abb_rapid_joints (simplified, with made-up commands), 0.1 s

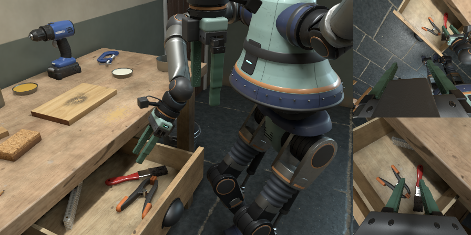R joints 83 -14 -113 62 -124 64 92, 541 108 115, 57 0 -82, 0 -100 0, 38. L joints -33 132 41 88 124 -92 24, 441 340 404, 0 0 -100, 0 -100 0, 80. Torso joints 342. Camera 658 835 644, -27 -83 -49, -95 31 -1
T_ROB_R: MoveAbsJ [83.4,-13.6,-113.0,62.4,-124.0,64.4,92.4], v10, fine, tool0;
T_ROB_R: g_MoveTo 37.5;
T_ROB_L: MoveAbsJ [-33.0,132.1,41.5,87.5,124.2,-91.6,24.4], v10, fine, tool0;
T_ROB_L: g_MoveTo 80.0;
Set_torso [341.8];

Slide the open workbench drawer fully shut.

T_ROB_R: MoveAbsJ [88.6,-12.6,-109.2,67.0,-120.7,69.0,91.6], v300, fine, tool0;
